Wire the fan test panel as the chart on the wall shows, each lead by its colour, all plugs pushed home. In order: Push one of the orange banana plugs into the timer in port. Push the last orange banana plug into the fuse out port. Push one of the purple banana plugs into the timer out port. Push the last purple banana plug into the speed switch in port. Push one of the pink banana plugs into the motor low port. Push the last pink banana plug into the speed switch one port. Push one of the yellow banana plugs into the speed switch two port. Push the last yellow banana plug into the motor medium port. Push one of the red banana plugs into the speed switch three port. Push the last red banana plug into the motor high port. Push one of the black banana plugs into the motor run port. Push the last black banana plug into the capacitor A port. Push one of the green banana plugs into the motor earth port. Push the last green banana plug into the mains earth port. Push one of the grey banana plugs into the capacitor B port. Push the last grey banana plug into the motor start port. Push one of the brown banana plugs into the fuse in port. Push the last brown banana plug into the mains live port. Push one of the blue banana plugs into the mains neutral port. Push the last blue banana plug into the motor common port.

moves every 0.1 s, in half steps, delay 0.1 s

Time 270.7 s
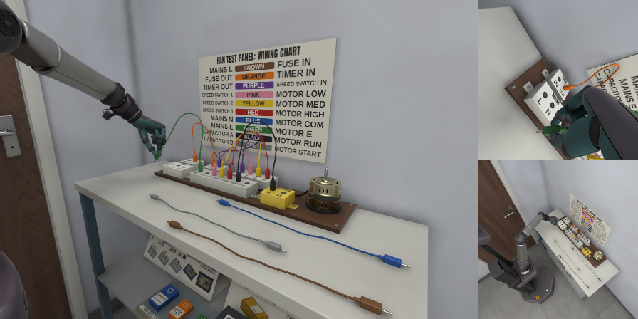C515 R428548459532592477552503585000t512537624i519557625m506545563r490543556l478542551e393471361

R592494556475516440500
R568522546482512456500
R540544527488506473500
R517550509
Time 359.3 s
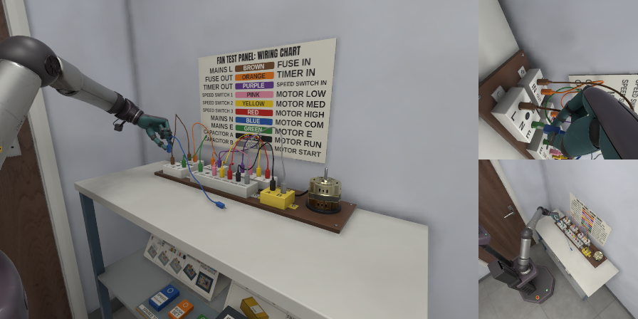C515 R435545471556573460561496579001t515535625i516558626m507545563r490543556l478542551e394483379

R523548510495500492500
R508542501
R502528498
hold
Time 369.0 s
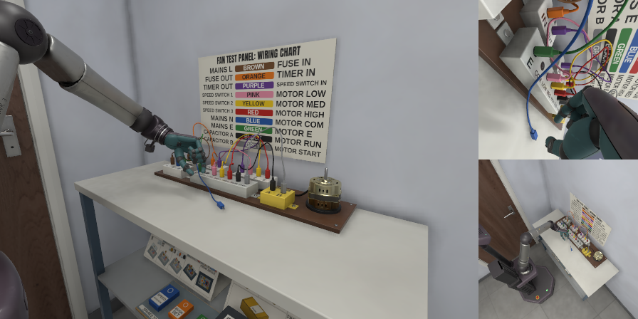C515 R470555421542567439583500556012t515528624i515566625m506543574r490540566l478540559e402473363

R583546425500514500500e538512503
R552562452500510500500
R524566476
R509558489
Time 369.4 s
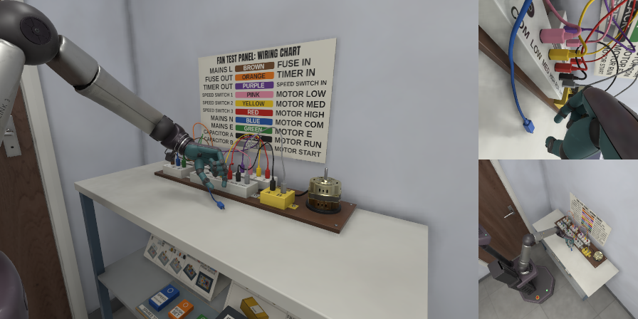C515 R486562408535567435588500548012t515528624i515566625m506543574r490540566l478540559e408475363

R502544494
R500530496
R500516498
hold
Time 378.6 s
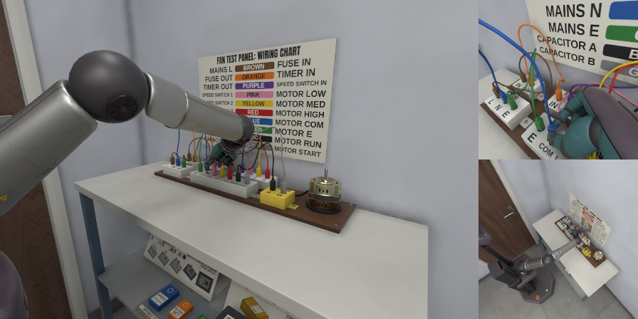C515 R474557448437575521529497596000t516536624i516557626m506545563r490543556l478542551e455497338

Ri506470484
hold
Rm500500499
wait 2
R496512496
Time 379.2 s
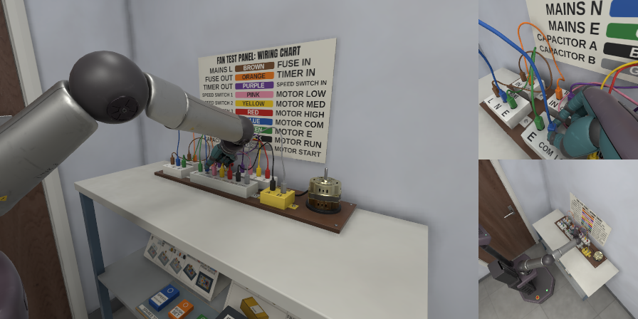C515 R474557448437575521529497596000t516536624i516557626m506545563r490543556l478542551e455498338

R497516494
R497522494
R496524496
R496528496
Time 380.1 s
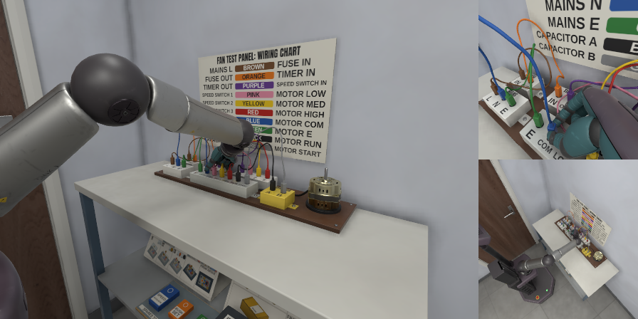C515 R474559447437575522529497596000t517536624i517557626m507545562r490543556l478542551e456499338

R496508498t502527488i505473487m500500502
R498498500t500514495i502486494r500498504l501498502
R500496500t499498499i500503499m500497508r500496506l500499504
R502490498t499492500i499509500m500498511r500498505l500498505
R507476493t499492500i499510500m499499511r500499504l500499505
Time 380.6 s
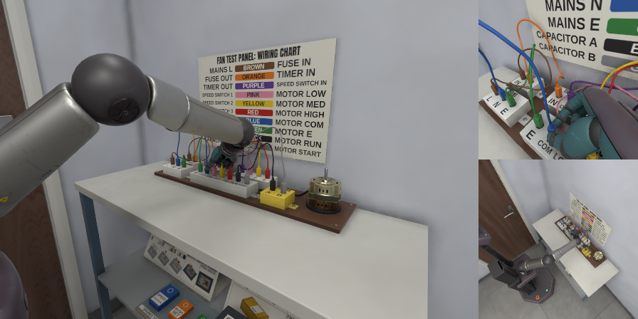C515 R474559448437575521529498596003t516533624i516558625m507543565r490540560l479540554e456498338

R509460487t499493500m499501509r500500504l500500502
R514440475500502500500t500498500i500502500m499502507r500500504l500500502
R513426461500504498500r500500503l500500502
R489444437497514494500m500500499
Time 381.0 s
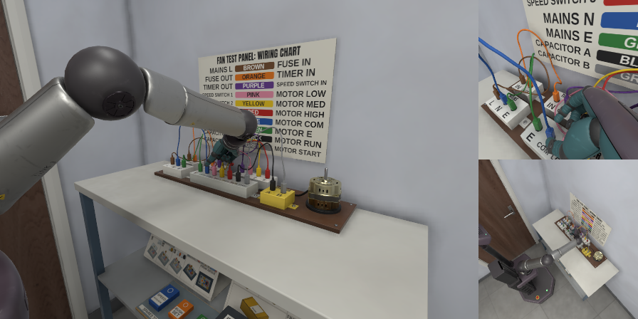C515 R476553446437575521530498595014t515527624i515567625m506544576r490540565l478540557e454496337

R461476414491524489500i499499500
R434504400487532485500
R420518397487536483500
R415520394486536481500
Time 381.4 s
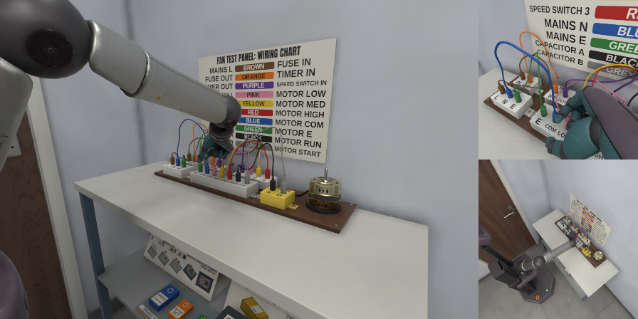C515 R471548431446580526543499590013t515527624i515566625m506544575r490540566l478539559e443483325

R413514394486536481500
R414508398485536483500
R420504405485534483500
R432506420487528487500
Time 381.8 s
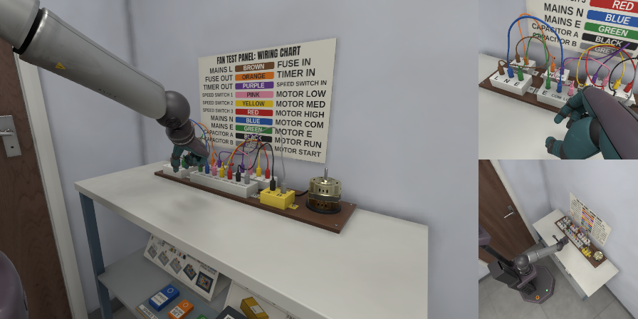C515 R457550414461587531561500579013t515527624i515566625m506544575r490540566l478539559e416467316

R447506437491520489500
R469504463494512496500
hold
R497500494
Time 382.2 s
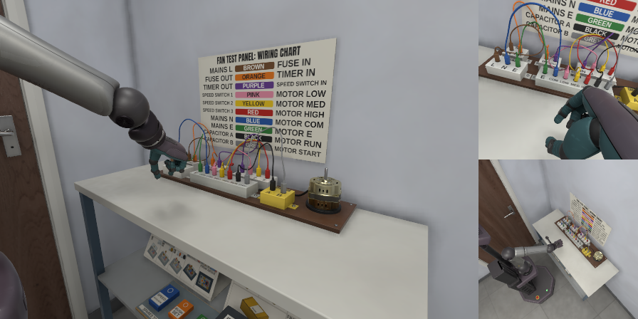C515 R449551405470591530571499571013t515527624i515566625m506544575r490540566l478539559e388461320

hold
R500498498500500500500
hold
hold
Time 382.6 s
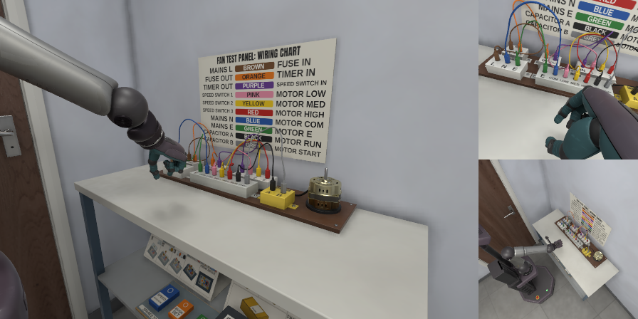C515 R449551404470591530571500571013t515527624i515566625m506544575r490540566l478539559e387461321

hold
R500500498
hold
hold
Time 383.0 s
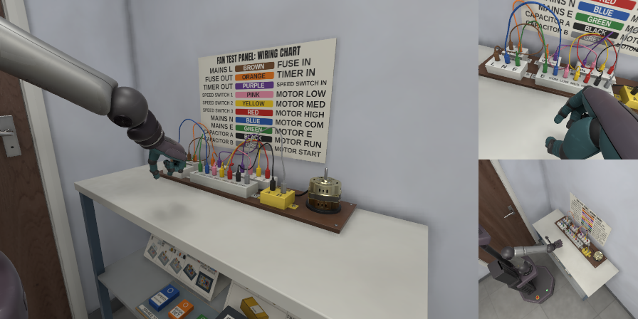C515 R449551404470591530571500571013t515527624i515566625m506544575r490540566l478539559e386461321

hold
hold
hold
hold
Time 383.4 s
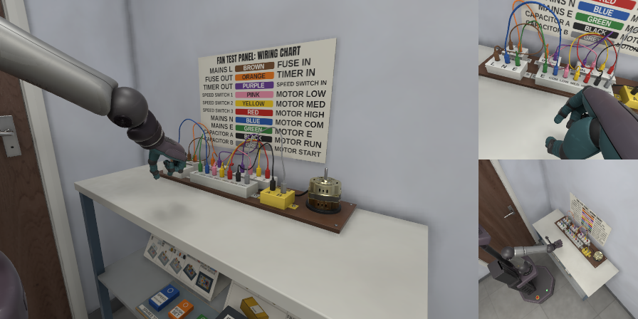C515 R449551404470591530571500571013t515527624i515566625m506544575r490540566l478539559e386461321

done
